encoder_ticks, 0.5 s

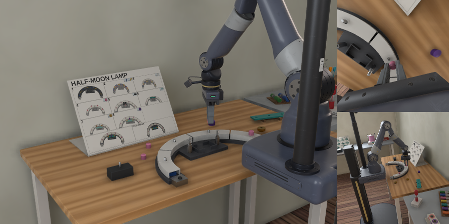R joints -9 39 103 0 38 -51, 446 59 82, 0 0 -100, 87 -49 0, 18. Torso joints 580. Base. Camera -697 984 612, 80 -51 -32, -55 -84 -1
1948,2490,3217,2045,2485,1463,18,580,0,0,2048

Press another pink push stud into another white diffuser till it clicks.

1930,2513,3227,2051,2453,1477,9,580,0,0,2048
